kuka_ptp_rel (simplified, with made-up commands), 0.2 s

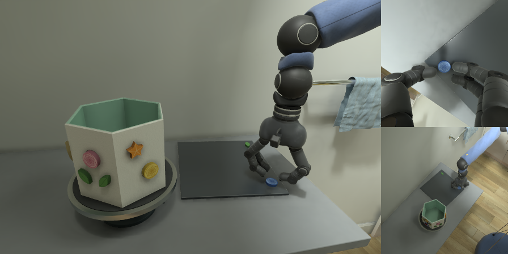R joints 85 53 -114 110 -65 -13 125, 642 -342 34, 0 -1 -100, 94 35 0, 30, tips 0 -27 159, 15 25 160, -15 25 161. Torso joints 821. Camera 346 129 408, 76 -50 -42, -54 -84 2

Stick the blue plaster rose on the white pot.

PTP_REL {A1 -1.06, A2 -0.21, A3 -0.08, A4 -0.64, A5 0.82, A6 -0.63, A7 -0.52}
GRIP(29.8)
